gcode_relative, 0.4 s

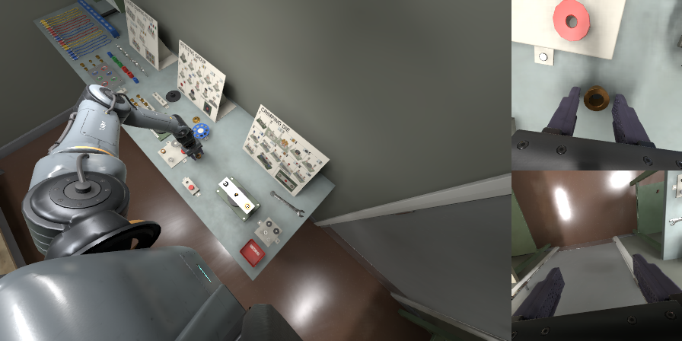R 355 -504 611, 0 0 -100, 0 100 0, 94. L 276 597 30, 0 0 -100, 100 -1 0, 45. Base. Head 45 69. Camera 200 39 931, 26 26 -93, 71 -71 0

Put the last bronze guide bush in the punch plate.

T2 G91 G1 X-0.3 Y0.3 Z-1.9 A0.0 B0.0 C0.0 S5.2
